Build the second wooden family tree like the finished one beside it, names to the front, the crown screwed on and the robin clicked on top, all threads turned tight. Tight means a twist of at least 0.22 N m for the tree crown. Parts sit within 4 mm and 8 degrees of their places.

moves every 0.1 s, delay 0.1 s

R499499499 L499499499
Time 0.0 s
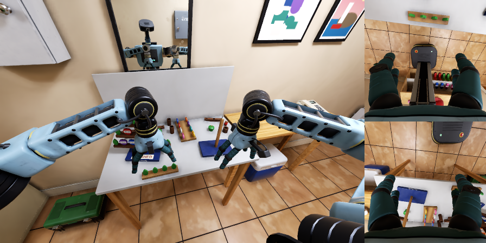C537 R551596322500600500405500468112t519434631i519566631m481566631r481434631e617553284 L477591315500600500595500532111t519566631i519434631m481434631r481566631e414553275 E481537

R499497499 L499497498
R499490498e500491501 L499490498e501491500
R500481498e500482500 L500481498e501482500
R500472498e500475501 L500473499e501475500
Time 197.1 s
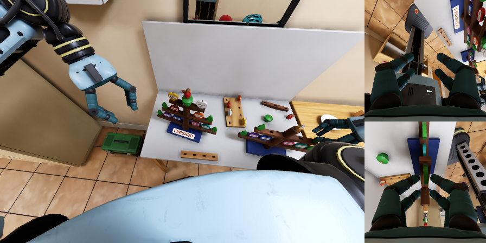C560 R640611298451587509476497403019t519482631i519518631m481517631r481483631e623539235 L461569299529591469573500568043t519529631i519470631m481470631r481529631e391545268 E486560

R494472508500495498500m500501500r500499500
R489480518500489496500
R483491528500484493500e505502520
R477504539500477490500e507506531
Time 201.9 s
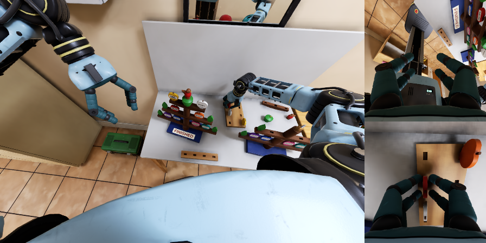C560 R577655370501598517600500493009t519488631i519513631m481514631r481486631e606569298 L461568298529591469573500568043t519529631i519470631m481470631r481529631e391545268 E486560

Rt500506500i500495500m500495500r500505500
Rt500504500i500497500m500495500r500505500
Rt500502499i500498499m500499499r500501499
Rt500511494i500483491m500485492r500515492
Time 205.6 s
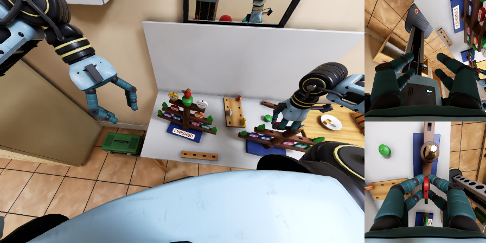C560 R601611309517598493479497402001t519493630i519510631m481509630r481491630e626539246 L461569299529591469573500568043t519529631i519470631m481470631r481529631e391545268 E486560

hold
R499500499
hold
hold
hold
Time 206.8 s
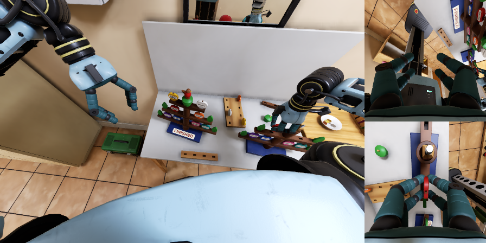C560 R602613308516598492478496402001t519493630i519510631m481509630r481491630e626539246 L461569299529591469573500568043t519529631i519470631m481470631r481529631e391545268 E486560

R499509499
R499507499
R500505498
hold
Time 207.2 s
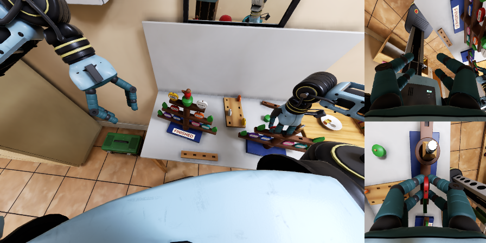C560 R602617308517598492478496402001t519493630i519510631m481509630r481491630e626539247 L461569299529591469573500568043t519529631i519470631m481470631r481529631e391545268 E486560

hold
R499499499
hold
hold
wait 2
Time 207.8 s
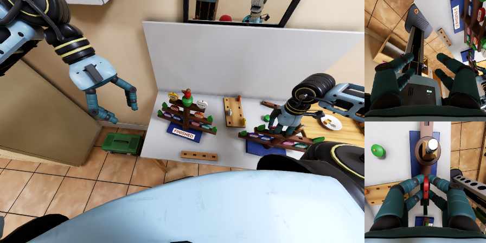C560 R602617308517598492478496402001t519493630i519510631m481509630r481491630e626539247 L461569299529591469573500568043t519529631i519470631m481470631r481529631e391545268 E486560

Rt500523486i500462471r500534476
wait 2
R499501499
R499502499
R499503499
Rt500518490i500469480m500471482r500527483
Rt500506497i500488495m500489495r500510495
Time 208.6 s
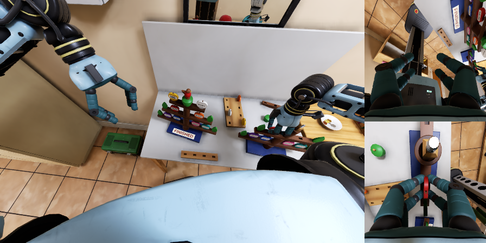C560 R602618308517598492478496403001t519493630i519510631m481509630r481491630e626539248 L461569299529591469573500568043t519529631i519470631m481470631r481529631e391545268 E486560

R500500498t500499500i500501500m500501500r500499500
Rt500497500i500503500m500503500r500497500
Rt500496500i500505500m500505500r500496500
Rt500492500i500507500m500507500r500493500
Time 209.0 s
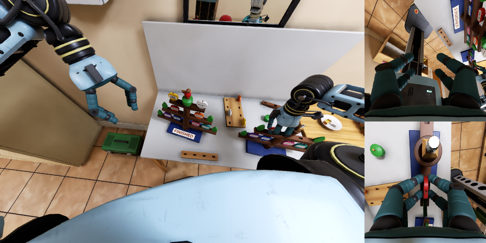C560 R602619308517598492478496402006t519490631i519512631m481511631r481489631e626539248 L461569299529591469573500568043t519529631i519470631m481470631r481529631e391545268 E486560

Ri500505500
Ri500502500m500503500r500496500
R499498499
R499495499
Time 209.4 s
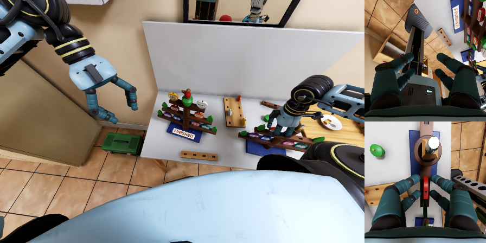C560 R602619308517598492478496402019t519483631i519518631m481517631r481483631e626539248 L461569299529591469573500568043t519529631i519470631m481470631r481529631e391545268 E486560

R499490499
R499481499
R500474499500501500500
R500471504500503501500
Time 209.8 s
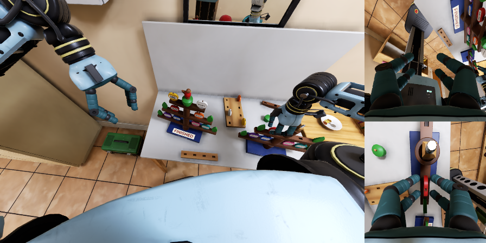C560 R602614308517598492478496402019t519482631i519518631m481517631r481482631e626539246 L461569299529591469573500568043t519529631i519470631m481470631r481529631e391545268 E486560

R499473511501506501500m500501500
R499483523501512502500e503511519
R499494535502518503500
R499507547503524505500
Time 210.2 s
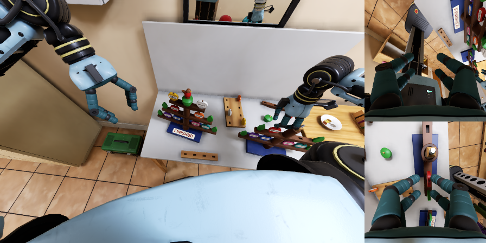C560 R602606314514599492468496405019t519482631i519518631m481518631r481482631e626541252 L461569299529591469573500568043t519529631i519470631m481470631r481529631e391545269 E486560

R499516554504528505500
R498522558505530506500
R497525558507530506500
R497528557508530505500
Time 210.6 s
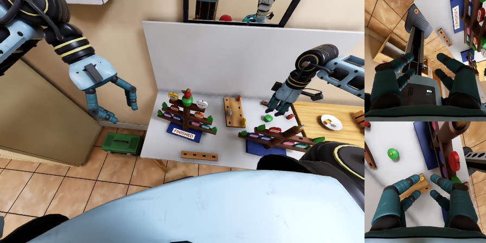C560 R601612333504600492438496421019t519482631i519518631m481518631r481482631e625547268 L461569298529591469573500568043t519529631i519470631m481470631r481529631e391545268 E486560

R496530556509529504500
R496533555509529504500
R496534555510530503500
R495536554510532502500
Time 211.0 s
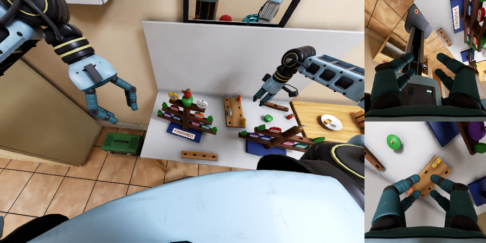C560 R600621352497600500417497445019t519482631i519518631m481518631r481482631e621552279 L461569298529591469573500568043t519529631i519470631m481470631r481529631e391545268 E486560

R494536553509533501500
R493536550509532500500
R494535545508530499500e469520535
R494531536506524499500
